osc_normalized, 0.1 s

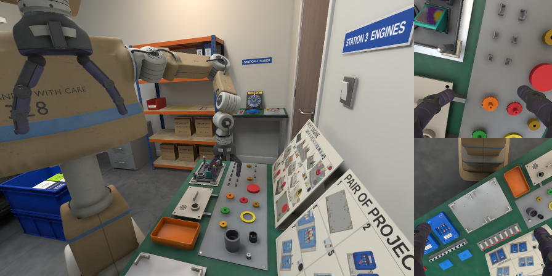R 285 10 1228, 0 0 -100, 0 100 0, 126, tips 0 -74 146, 0 74 147. L 178 471 862, 1 0 -100, 67 74 0, 79, tips 0 52 146, 0 -43 145. Base. Camera 674 -28 1287, -72 60 -34, 66 75 -7

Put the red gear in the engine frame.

[0.000, 0.000, 0.000, 0.000, 0.000, 0.000, -1.00, 0.000, 0.000, 0.000, 0.000, 0.000, 0.000, 0.157, -0.014, 0.000, 0.001, 0.001, 0.088, 0.04, 0.000, -0.017, -0.006, 0.000, 0.028, -0.026, 0.000, 0.000, 0.000]
